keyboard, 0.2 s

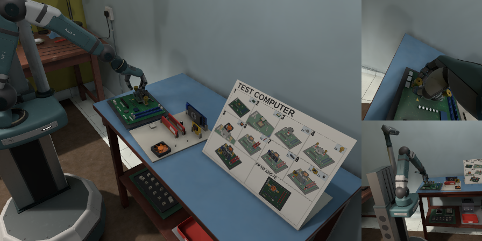R -215 668 1180, -4 99 14, 96 0 27, 27, tips 15 25 124, 21 68 125, 4 67 125. Base. Camera 735, 0 59 81, 100 0 0

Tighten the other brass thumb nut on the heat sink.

> w1 k7 q12 l4 thumb 0 1 0
